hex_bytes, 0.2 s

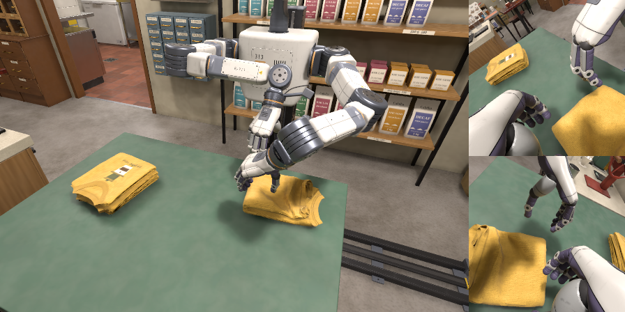R 111 466 686, 17 99 2, -64 13 -76, 55, tips 15 12 124, 21 82 125, 4 82 125, -13 82 121, -27 84 109. L 70 474 538, 12 98 12, 87 -5 -49, 55, tips 15 -12 124, 21 -82 125, 4 -82 125, -12 -82 121, -28 -84 109. Base. Camera 592, 0 58 82, 100 0 0

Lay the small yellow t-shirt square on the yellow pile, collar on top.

7BD8288307DC85297D6DA80080080080080080080080080080080080080080080080B7738497B58148446D9800800800800800800800800800800800800800800800800800800
